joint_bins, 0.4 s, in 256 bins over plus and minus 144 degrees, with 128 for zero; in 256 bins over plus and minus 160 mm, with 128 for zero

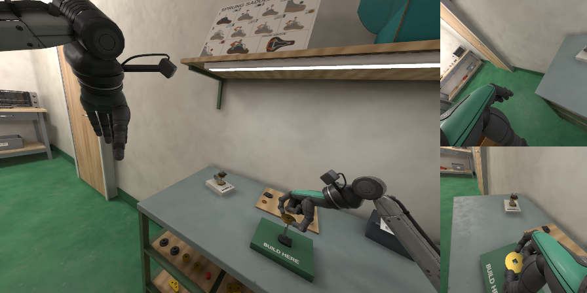R joints -20 47 65 126 83 -88 24, 366 -439 962, 9 42 -90, 96 -28 -3, 23, tips 17 21 107, 17 72 108, 6 45 62, -10 43 55, -22 42 51. L joints 125 13 -76 76 75 -97 61, 563 -28 1164, 0 0 -100, -100 0 0, 96, tips 15 12 123, 21 -106 124, 4 -106 125, -13 -107 122, -28 -104 102. Torso joints 187. Base. Camera 173 -48 1279, 81 -52 -27, -51 -85 10

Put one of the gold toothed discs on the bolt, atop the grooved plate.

128 127 127 128 127 129 127 22 128 128 128 128 128 128 128 128 128 128 128 128 128 128 128 128 128 128 128 128 128 128 255 128 128 128 128 128 128 128 128 128 128 128 128 128 128 128 128 128 128 128
